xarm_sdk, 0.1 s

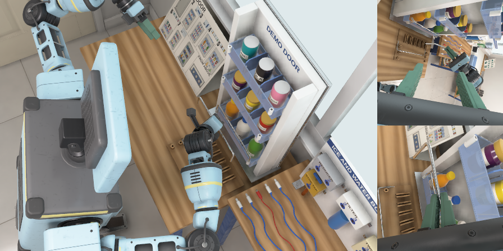R 510 153 331, 42 65 -64, 70 21 68, 5. L 342 411 514, 53 -60 -60, 18 -61 77, 59. Base. Camera 253 -499 1712, 11 42 -90, 98 -18 4
right.set_servo_cartesian([509.9, 152.6, 331.0, 133.2, -21.5, 127.9])
right.set_gripper_position(36)
left.set_servo_cartesian([342.0, 410.8, 513.6, 128.1, -12.4, 31.6])
left.set_gripper_position(459)
base.move(0.0, 0.0, 0.0)

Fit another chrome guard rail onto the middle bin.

right.set_servo_cartesian([527.8, 163.4, 380.8, 131.7, -20.7, 128.4])
right.set_gripper_position(0)
left.set_servo_cartesian([342.2, 410.7, 513.3, 128.1, -12.4, 31.6])
base.move(-0.1, 0.1, 0.0)
